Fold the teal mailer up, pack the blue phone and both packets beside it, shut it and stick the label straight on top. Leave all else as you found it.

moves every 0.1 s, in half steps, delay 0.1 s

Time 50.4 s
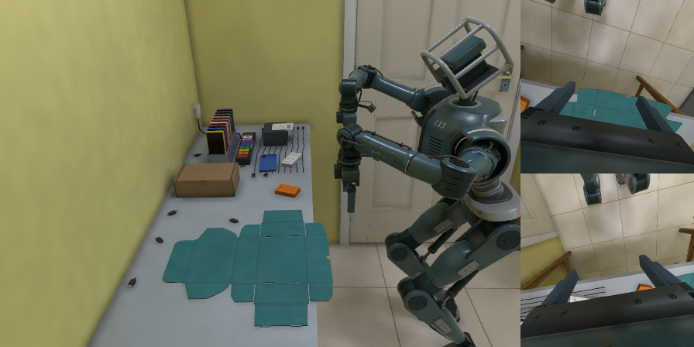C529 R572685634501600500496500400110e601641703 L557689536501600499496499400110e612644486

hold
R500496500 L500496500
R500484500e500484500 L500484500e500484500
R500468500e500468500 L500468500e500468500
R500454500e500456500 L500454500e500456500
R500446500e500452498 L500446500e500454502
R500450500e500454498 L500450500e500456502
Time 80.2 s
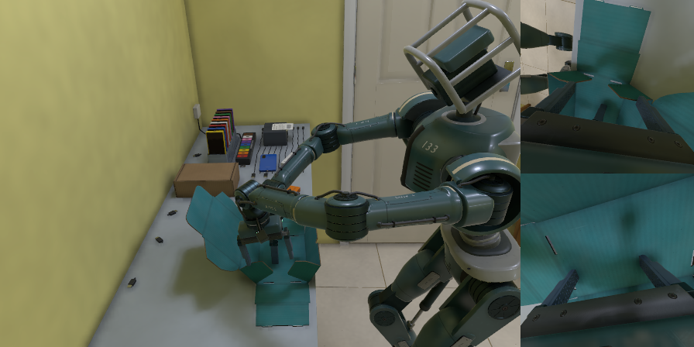C529 R499723523500600500495500400109e544654581 L496701485518598499402518505110e537632433

L542524495500502498500
L526528495500500508500
L510530496500500514500e507496478
L498526498500500510500
L490524498498500504494
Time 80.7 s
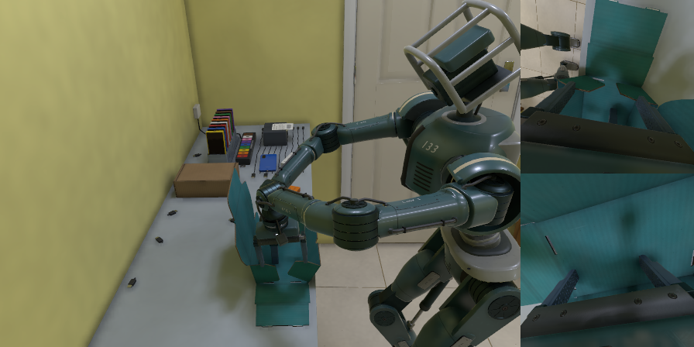C529 R499723523499600500495500400109e545654581 L505704484508600501401508506109e539630424

L486524498498500500500
L486528500498500504484
L486530498500500504500
L492530500500500504481
L496530498
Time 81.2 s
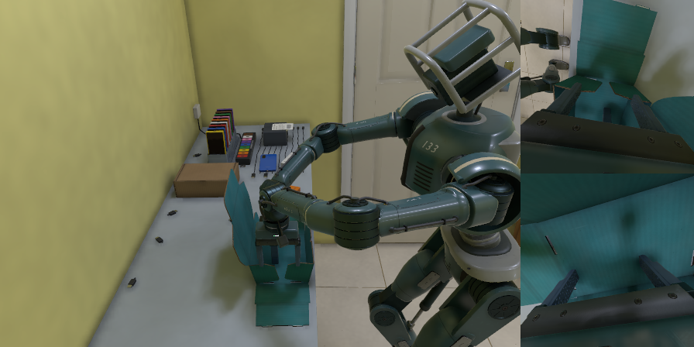C529 R499723523499600500495500400109e544654581 L501705484500600501400500506089e540629424

hold
hold
L500524498498500496486
hold
hold
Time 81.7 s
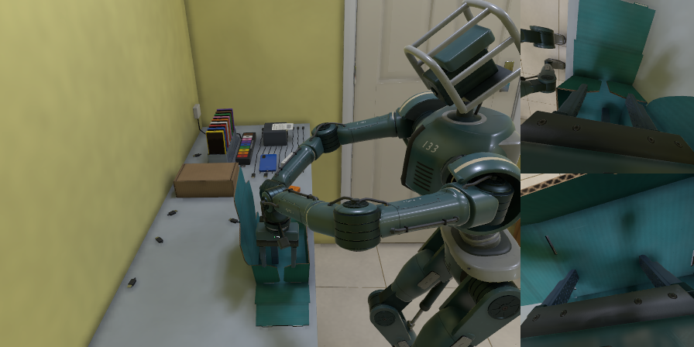C529 R499723523499600500495500400109e545654581 L501706484498600501400498506065e540630423

hold
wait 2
R502506504500498502500
R502484506500498508494
R500462510498498514500
R498446516498498518481
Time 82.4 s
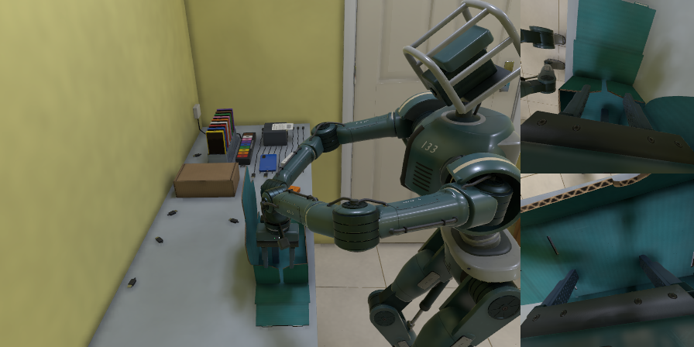C529 R499722524497600500496500400107e545653583 L501706485498600501400498506060e540630423

R499454526497498520500
R499466532497498520479
R501474536495498522500
R501474536495498522479
R499474538495498522500e528486555
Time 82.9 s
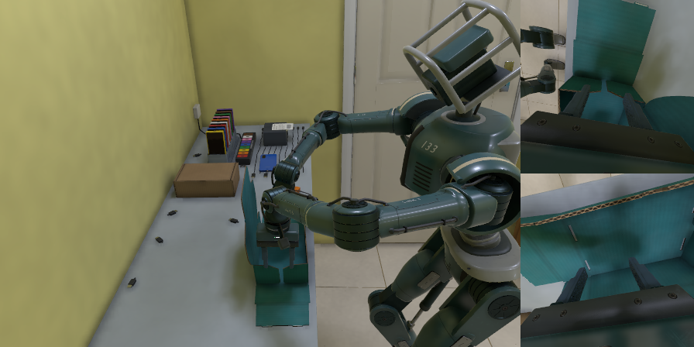C529 R500711531478598497498497400073e549648597 L501706485498600501400497506060e540630423

R495476538495498524479e529484553
R493478538495498526500
R489478540497498526480
R481480543497498528500
R477482543497498530480
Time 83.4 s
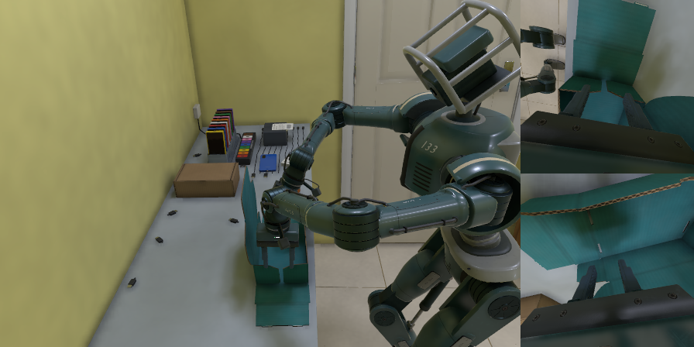C529 R499704541456590492501492400035e557645611 L501706485497600501400497506060e540630423

R473484545497498530500
R471486545497498530479
R463492543497498530500
R455504539497498528500
R449524525498498518500
